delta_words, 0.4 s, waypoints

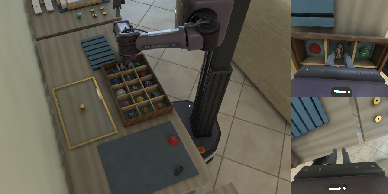R -164 1066 1483, 0 100 0, -10 0 99, 16. L -106 1171 1125, 0 100 0, 94 0 34, 28. Base. Camera 1198, 0 79 62, 100 0 0

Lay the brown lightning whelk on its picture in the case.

R right 0 L down 3 away 1 tipaway 0 open 15 B500500500
